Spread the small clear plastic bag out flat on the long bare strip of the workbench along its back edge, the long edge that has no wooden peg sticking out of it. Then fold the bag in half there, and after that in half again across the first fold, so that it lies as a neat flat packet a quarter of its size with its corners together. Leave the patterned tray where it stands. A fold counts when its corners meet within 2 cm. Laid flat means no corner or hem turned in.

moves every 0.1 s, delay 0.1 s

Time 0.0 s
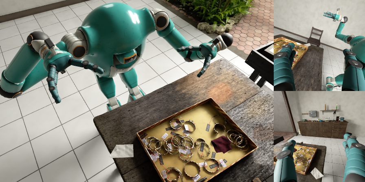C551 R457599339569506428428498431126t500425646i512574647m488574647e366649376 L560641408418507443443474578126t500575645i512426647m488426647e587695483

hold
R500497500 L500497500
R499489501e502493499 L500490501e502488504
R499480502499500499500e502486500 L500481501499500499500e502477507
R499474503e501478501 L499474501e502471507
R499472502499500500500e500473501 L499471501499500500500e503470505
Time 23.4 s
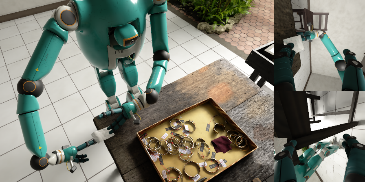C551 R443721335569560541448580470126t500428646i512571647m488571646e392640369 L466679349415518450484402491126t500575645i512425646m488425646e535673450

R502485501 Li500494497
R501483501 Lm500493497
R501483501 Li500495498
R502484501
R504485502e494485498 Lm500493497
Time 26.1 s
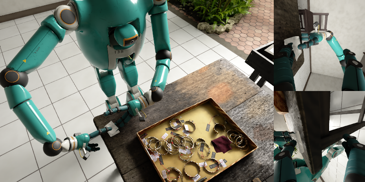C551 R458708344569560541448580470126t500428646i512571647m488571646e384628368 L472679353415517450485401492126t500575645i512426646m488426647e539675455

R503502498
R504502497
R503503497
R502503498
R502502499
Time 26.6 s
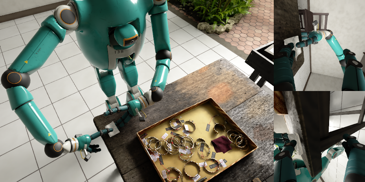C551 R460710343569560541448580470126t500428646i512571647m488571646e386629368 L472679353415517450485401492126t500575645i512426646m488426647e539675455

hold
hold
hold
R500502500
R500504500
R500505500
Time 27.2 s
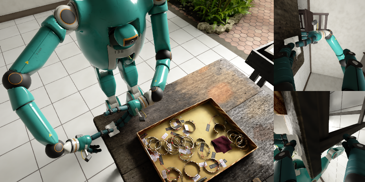C551 R460710343569560541448580470126t500428646i512571647m488571646e387630368 L472679353415517450485401492126t500575645i512426646m488426647e539675455

R500505499
R500504499 L501502500
R500504500 L501500500i500495498
L502498500m500493497
Rt500504501 L503497501
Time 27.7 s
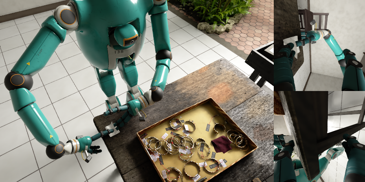C551 R460712342569560541449580470126t500424644i512571647m488571646e387632368 L473679353415517450485402491126t500575645i512423645m488424646e539675454

L505498503i500498499m500496498
Rt500506502 L507498504i500502501m500498499
L510498505i500504502
Rt500507502 L511498506m500503501
Rt500507503 L510496506i500503501m500505502
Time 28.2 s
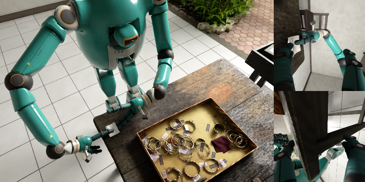C551 R460712342569560541449580470126t500425644i512571647m488571646e387632368 L477677355415518450484402491126t500575645i512425646m488421644e543676457

Rt500507503 L508493505m500505502
Rt500508503 L503492502
L498492499
Rt500508503 L498495498
Rt500509503
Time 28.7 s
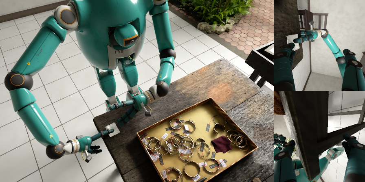C551 R460712342569559541449581470126t500426645i512571647m488571646e387632368 L478674356415518450485402491126t500575646i512426647m488425646e545675457

hold
Rt500509503
L499500499
Rt500510503 L494501496
L490502493
Rt500510503 L488504492
Rt500510503 L490507492
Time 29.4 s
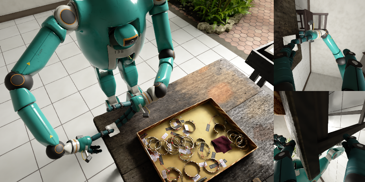C551 R460712342569559541449581470126t500427645i512571647m488571646e387632368 L475675354415518450485402491126t500575646i512426647m488425646e542675455

L494509495
Rt500511503 L498510498
L500510500
L500509500
R499499499 L500506499
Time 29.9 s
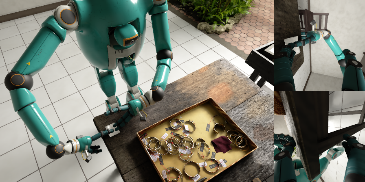C551 R460711343569559541449581470126t500427645i512571647m488571646e387632368 L473680353415518450485402491126t500575646i512426647m488426647e540675454

R499496499t500511503 L500503499
R497496496
R495497493 Li500497499m500497499
R494499490t500504501
R495502490t500502500 Li500496499m500496499
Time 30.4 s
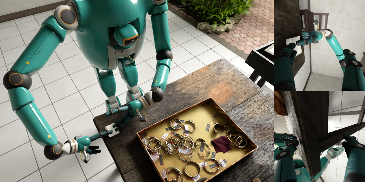C551 R458710340569560541449580470120t500434647i512571647m488571646e387630368 L473680353415518450485402491126t500575646i512428647m488428647e540675454

R497504493t500501500
R499506497t500500501 Li500495498m500495498
R500507499t500500501
R500507499t500501500 Li500495498
Li500495498m500495498
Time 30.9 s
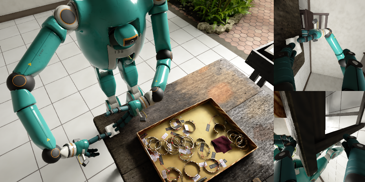C551 R458712338569559541449581470126t500426645i512571647m488571646e389633367 L473680353415517450485402491126t500575646i512428647m488428647e540675454

hold
R500498500t500506502 Li500494498m500494498
R499493501 Lm500494497
R498492504t500506502 Li500494497
R497495506t500501501 Li500494497m500494497
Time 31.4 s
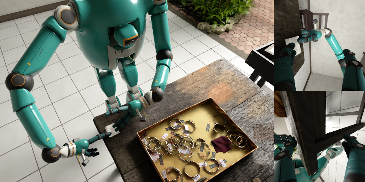C551 R457709339569560541448580469122t500432646i512571647m488571646e387631368 L473680353415517450485402491126t500575646i512427647m488427647e540675454

R496499508t500498499
R496503507t500496499e495496501
R497507504 Li500493497e497501501
R499509501 Lm500494497
R500506500
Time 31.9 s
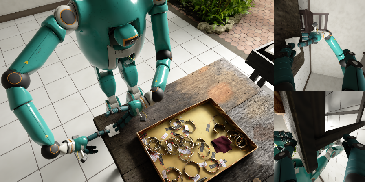C551 R456711342569560541448580470126t500427645i512571647m488571646e386630368 L473679353415517450485402492126t500575646i512426647m488426646e539675454

Lm500494498
Rt500503501
Rt500504501
R500497500t500505502
R499493501
R498492503t500504502
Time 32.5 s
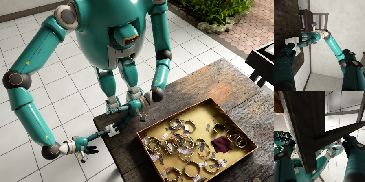C551 R456711342569560541448580470125t500429646i512571647m488571646e385630368 L473679353415517450485401491126t500575645i512426647m488426647e539675454

R497494506t500501500
R495499507t500499499
R495504507t500498499
R497508505 Lm500493497
R499509502
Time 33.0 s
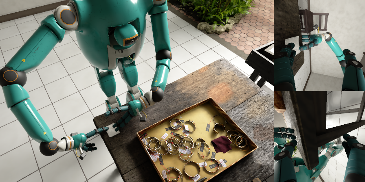C551 R454711345569560541448580470126t500428645i512571647m488571646e382628370 L473679353415517450485402491126t500575645i512426647m488426647e539675454

R501506500
R500503500
R500497500
R500493500t500504502 Lm500493496
R500489498
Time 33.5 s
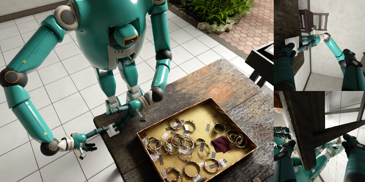C551 R454711345569560541448580470126t500427645i512571647m488571646e382628370 L473679353415517450485401491126t500575645i512426647m488426647e539675454

R499489497t500501500
R496490493 Li500493497
R493493490
R494496492t500499500
Lm500494498
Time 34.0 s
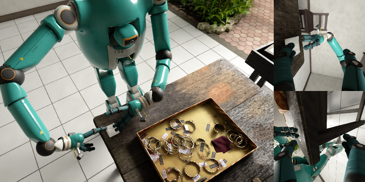C551 R452706342569560541448580469125t500428645i512571647m488571646e381626370 L473679353415517450485401492126t500575645i512426647m488426646e539675454

hold
hold
Le507498499
Le518493496
Le525488494
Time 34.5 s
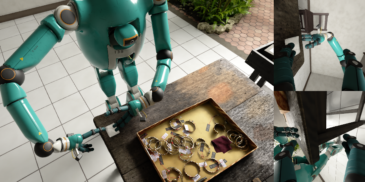C551 R451706342569560541448580469126t500428646i512571647m488571646e381626370 L473679353415517450485402492126t500575645i512426647m488426646e542674454

L501503500e526486493
Le524485492
Le522484491
Le520482491
L501503500i500494498e518482491
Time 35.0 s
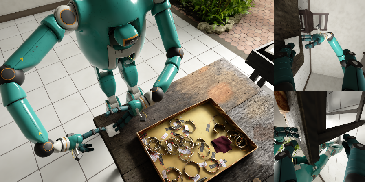C551 R451706342569560541448580469126t500428646i512571647m488571646e381626370 L473679353415517450485402491126t500575645i512425646m488425646e555665449

Le515483491
L501503500500499499500m500495498e513485493
R497500497 L502503500500496499500i500495497e511490498
R494501493 L502503501500492500500e510494502
R490501489 L501503503500488500500
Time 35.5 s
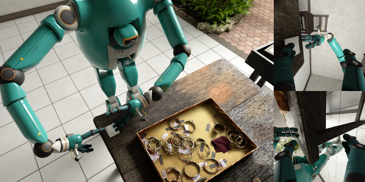C551 R450706341569560541448580469126t500428646i512571647m488571646e381626369 L473680353418518445485402490126t500575645i512426647m488426647e562658446

R486501486 L500502504500485499500m500495498
R484501485 L500501505500483500500
R485501485 L501501505500481501500e508464479
R489501489 L502502505500480500500m500496498
R493501493 L501503504501480500500i500497499
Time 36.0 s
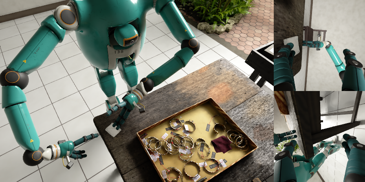C551 R443706334569560541448580470126t500428646i512571647m488571646e384629369 L474679354440517422490401487126t500575645i512424646m488425646e567643439

L500503504501480500500i500497499m500497498
R499501499 L500502504501481500500i500497499
L499502504501481499500i500497499
L499502504500480499500
L499502503500480500500m500497499
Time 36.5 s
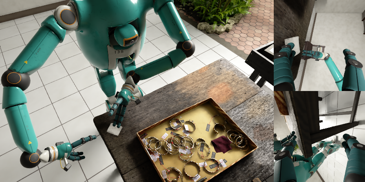C551 R442707333569560541448580470126t500428646i512571647m488571646e385630369 L475680356476517405495402483126t500575645i512426647m488426646e558647435

L499502503500482501500
L499502502501484500500
L499501502501487500500
L500501501500490500500
L500501501500493500500
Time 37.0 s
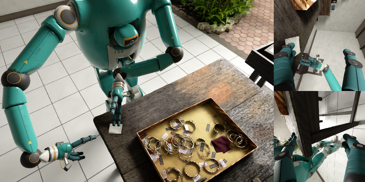C551 R442707333569560541448580470126t500428646i512571647m488571646e385630368 L475680357498518402499402482126t500575645i512426647m488426647e546654435

L500498500
L500494500
L500490500
L500488500i500502501m500501501
L500488501501504500500m500503501
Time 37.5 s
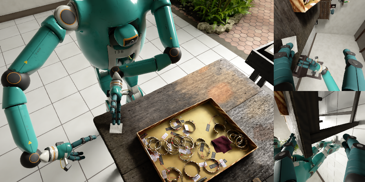C551 R442706333569560541448580470126t500428646i512571647m488571646e385630369 L475676357500518402499402482126t500575645i512424646m488423646e546653434

L501489502502510500500i500503501
L503492501503517499500
L505494499504522498500
L505496499504524498500e540466501
L505498498503525498500e535465503
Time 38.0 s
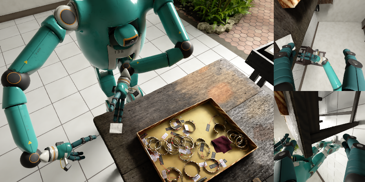C551 R442707333569560541448580470126t500428646i512571647m488571646e385630368 L476672357466525409489403478126t500575645i512426647m488426646e562641434

L506500497503525497500e529468505
L506500497503525497500e524471505
L506501497503525497500e518476504
L506500496503525497500
L506499496503526497500
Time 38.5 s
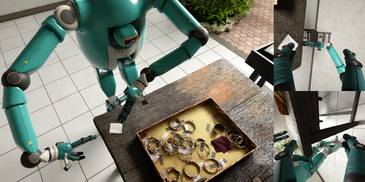C551 R442706333569560541448580470126t500428646i512571647m488571646e385630369 L478672356431531435474405482126t500575645i512426647m488426646e574627436

R500500500 L506501497504526496500
L506501497504525496500
L504500497503525497500
L504501497503525497500
L504500497503523497500
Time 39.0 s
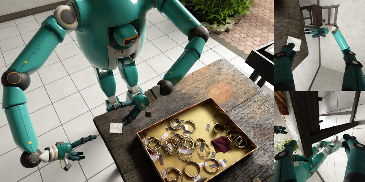C551 R442706333569560541448580470126t500428646i512571647m488571646e385630369 L481673355412539471462408490126t500575645i512426647m488426646e569626432

L503499498503518498500
L501500499502512499500
L500500500501506499500
hold
hold
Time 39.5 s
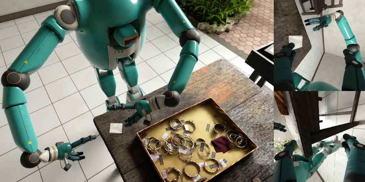C551 R442706333569560541448580470126t500428646i512571647m488571646e385630369 L482672355410541490459409495126t500575645i512426647m488426646e560626427

R500501500 L500501500500500500500
R500506500 L496501499500501500500
R500512500 L491502498500503500500
R501520501 L483504496500506499500
R503525502 L477507494500507498500
R504522502 L478509495500507498500
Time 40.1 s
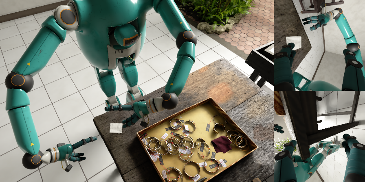C551 R442713333569560541448580470126t500428646i512571647m488571646e389636369 L476674354409542495458409498126t500575645i512426647m488426646e549627423

R503515501 L484510497500505498500
R502507501 L491511498
L496512500500501499500
R500500500 L499512500
L499510500
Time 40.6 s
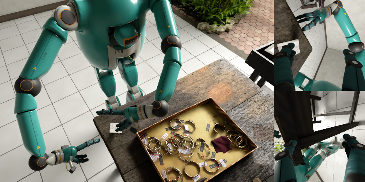C551 R443718334569560541448580470126t500428646i512571647m488571646e392639369 L470680352410544501456410501126t500575645i512426647m488426646e537631421

L499506500
L500503500500499500500
L497502498500496502500
L494502496499492504500i500497499m500497499
L492501494498488507500i500496499m500496499
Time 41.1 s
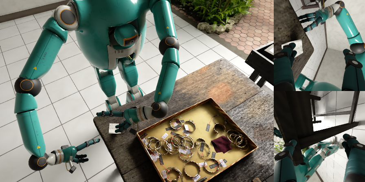C551 R443719334569560541448580470126t500428646i512571647m488571646e392639369 L469681352410543498457410499126t500575645i512429647m488429647e540632422

L490501493498484509500m500495499
L489501492498482510500i500495498
L488502492497481509500i500495498m500494498
L487502492497481509500i500494498
L488502492497482510500m500493497
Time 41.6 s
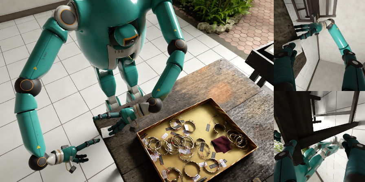C551 R443719334569560541448580470126t500428646i512571647m488571646e392639369 L463681347410529468472404493126t500575646i512428647m488429648e550642429

L491502493498486508500i500494497m500493497
L493502495499489506500i500494497m500493497
Li500493497
Lm500493496
Li500493497m500492496
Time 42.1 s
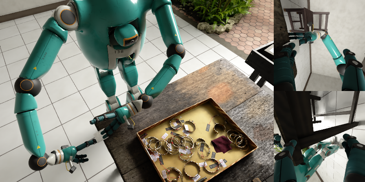C551 R443718334569560541448580470126t500428646i512571647m488571646e392639369 L460680344415518451484402491126t500575646i512427647m488427647e549649432

hold
R500499499
R502495498 L500503500
R504489497
R504487498e494486496 Li500493497
R502487500e493486497
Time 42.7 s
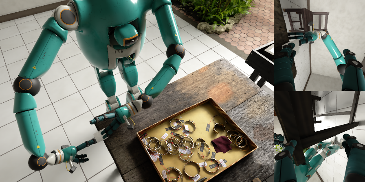C551 R445715333569560541448580470126t500428646i512571647m488571646e391636368 L460680344415518451484402491126t500575646i512427647m488426647e549649432

R502490501 L501503501
R505491501 L503503502i500493496m500492497
R509494505 L508503504
R514494509 L512503506
R518495511 L514503508i500493497
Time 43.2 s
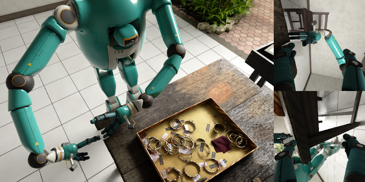C551 R448710335569560541448580470126t500428646i512571647m488571646e387631368 L461680345415518451485402491126t500575645i512426646m488426647e552649434

R519496511 L515503508
R519496511 L515503508e517499507
R518495510 L515504508i500494498e516499507
R516496510 L513504507e513500507
R514497508 L510503505m500492496e509500506
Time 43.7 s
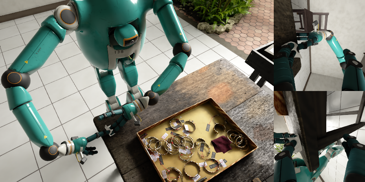C551 R459708341569560541448580469126t500428646i512571647m488571646e386628368 L469680349415518450485402491126t500575645i512426646m488426647e559649437

R509498505 L506503503e505500504
R504499502 Le503500502
R498501498
R493502495
R489504493
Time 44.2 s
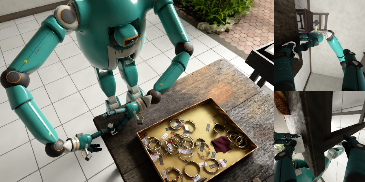C551 R460707342569560541448580470126t500428646i512571647m488571646e386628368 L470680350415518451485402491126t500575645i512426647m488426647e560649438

R488506493
R488506493
R490506494
R494504496
Li500493498
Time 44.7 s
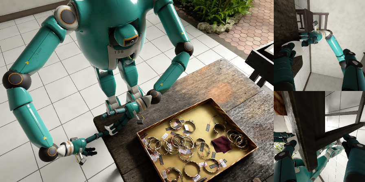C551 R454710339569560541448580470126t500428646i512571647m488571646e387631368 L470680350415518451485402491126t500575645i512426647m488426647e560649438

hold
R500500500
Lm500492497
Li500493496
R497499500
R494498501
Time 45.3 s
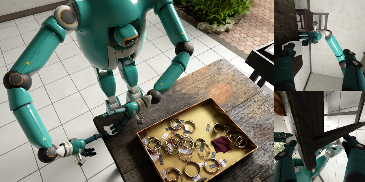C551 R454710338569560541448580470126t500428646i512571647m488571646e386631368 L470680350415518451485402491126t500575645i512426647m488426647e560649438

R495497502 L501501500
R498497504 L501499500
R500497504 L502496501
L502494502
R500500500 L503494504i500499500m500496498
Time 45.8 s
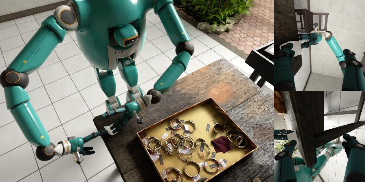C551 R452709340569560541448580469126t500428646i512571647m488571646e384629369 L470678350415518450484402491126t500575645i512420644m488420644e562648438

L504496506i500504502m500503501
L505500507i500506502m500506502
L504503507i500505502m500507503
L503505504
L501506501
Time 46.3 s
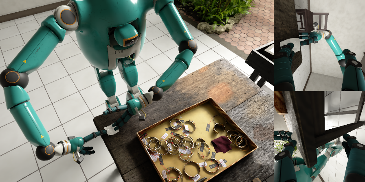C551 R452709340569560541448580470126t500428646i512571647m488571646e384629369 L472678353415518450484402491126t500575645i512425646m488424646e565648440

R502500501 L500507500
R505499503 L500507500
R508497505
R509497505 Lm500499499
R508498505 Lm500498499
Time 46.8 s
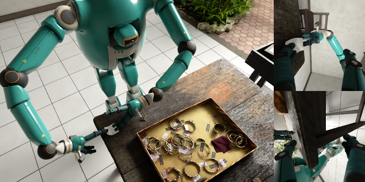C551 R455708341569560541448580470126t500428646i512571647m488571646e384628369 L473680353415518451484402491126t500575645i512428647m488428648e564649441

R508498505 Lm500497499
R509499505 Li500497499m500497499
R508500505e503496498 Li500496498m500496498
R507500504e503497498
R506501503 Lm500495498
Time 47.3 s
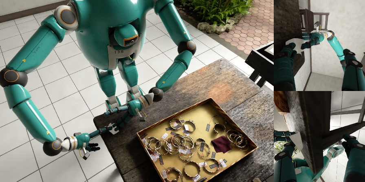C551 R459707344569560541448580469126t500428646i512571647m488571646e384626368 L473680353415518451484402491126t500575646i512428647m488428647e564649441

R504503503 Li500496498
R502503501 Li500495498m500495498
Lm500495498
L500502500i500495498m500494498
hold
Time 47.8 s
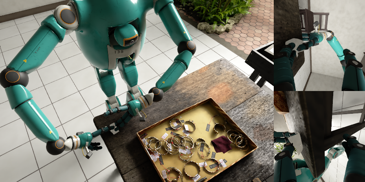C551 R461708345569560541448580470126t500428646i512571647m488571646e385627368 L473680353415518451484402491126t500575646i512427647m488428647e564649441

Li500494498
Lm500494497
R498498499 Lm500493497
R496495498 Li500494498
R495493496 Lm500493497
R494493495 Li500493498
R491493494 Li500493497
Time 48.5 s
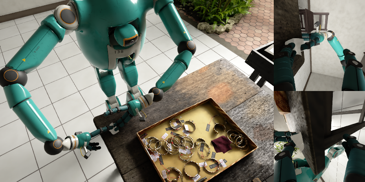C551 R459706344569560541448580470126t500428646i512571647m488571646e384626368 L472680353415518450484402491126t500575646i512427647m488427647e564649441

R488494492 Lm500493497
R485497491
R485502491
R487507493 Li500493496m500493496
R491511495 Lm500492496
